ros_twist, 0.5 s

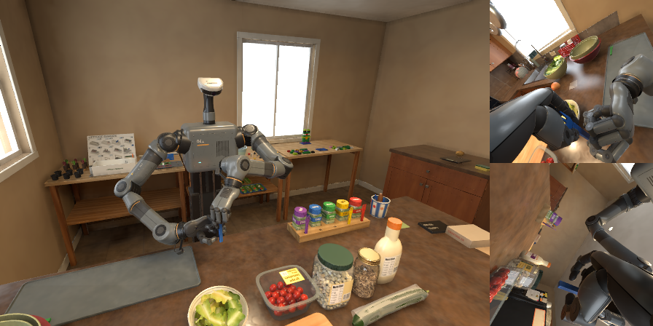R 578 -99 175, 87 49 2, -48 83 29, 12, tips 18 27 107, 26 67 109, 6 44 74, -13 40 66. L 579 -98 226, 0 -1 -100, -67 74 0, 0, tips 15 -36 123, 24 -56 125, 6 -44 63, -13 -42 57. Base. Camera 1289 -293 701, -88 35 -32, 37 93 1

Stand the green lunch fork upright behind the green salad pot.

right_twist: {linear: {x: -0.077, y: -0.087, z: -0.002}, angular: {x: -0.05, y: 0.07, z: -0.11}}
right_gripper: {position: 0.012}
right_thumb: {thumb_x: 0.000, thumb_y: 0.000, thumb_z: 0.000}
right_index: {index_x: 0.000, index_y: 0.000, index_z: 0.000}
right_middle: {middle_x: 0.000, middle_y: 0.000, middle_z: 0.000}
right_ring: {ring_x: 0.000, ring_y: 0.000, ring_z: 0.000}
left_twist: {linear: {x: -0.003, y: 0.034, z: 0.001}, angular: {x: 0.00, y: 0.00, z: -0.02}}
left_gripper: {position: 0.000}
left_thumb: {thumb_x: 0.000, thumb_y: 0.000, thumb_z: 0.000}
left_index: {index_x: 0.000, index_y: 0.000, index_z: 0.000}
left_middle: {middle_x: 0.000, middle_y: 0.000, middle_z: 0.000}
left_ring: {ring_x: 0.000, ring_y: 0.000, ring_z: 0.000}
cmd_vel: {linear: {x: 0.000, y: 0.000}, angular: {z: 0.000}}
